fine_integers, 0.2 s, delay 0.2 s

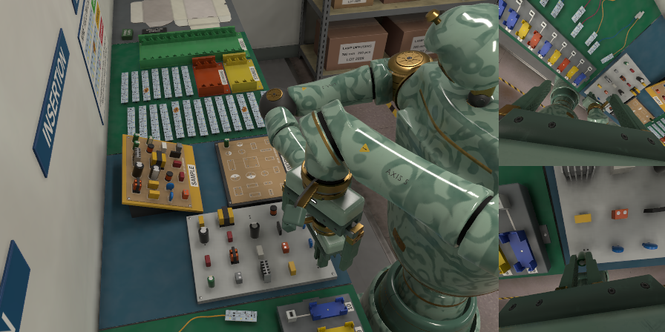R 340 -9 44, 0 0 -100, 12 -99 0, 15. L 437 165 359, 0 0 -100, 50 -87 0, 110. Base. Camera 627 589 931, -14 -72 -68, -98 20 -1
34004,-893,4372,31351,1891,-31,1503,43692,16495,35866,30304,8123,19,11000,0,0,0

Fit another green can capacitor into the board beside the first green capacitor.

34924,-5331,8563,31136,4543,-122,8,43680,16504,35871,30305,8122,25,11000,-7,8,2
